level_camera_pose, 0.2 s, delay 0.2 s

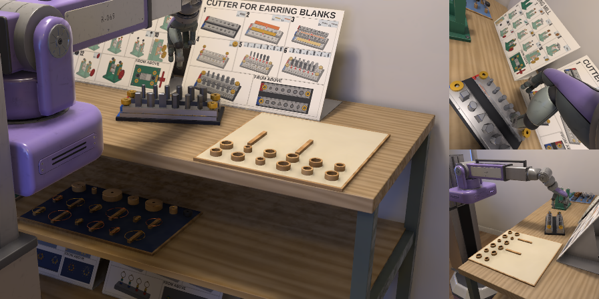R -118 481 1846, 1 100 -3, -23 3 97, 60, tips 15 10 122, 24 85 123, 7 85 123, -9 32 78, -18 33 70. Base. Camera 626, 0 37 93, 100 -1 0
R471620711501600497477503597060t500500500i500500500m500500500r500500500l500500500 B500500500

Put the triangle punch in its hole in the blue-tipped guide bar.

R474616718500600500465500594060t500499500
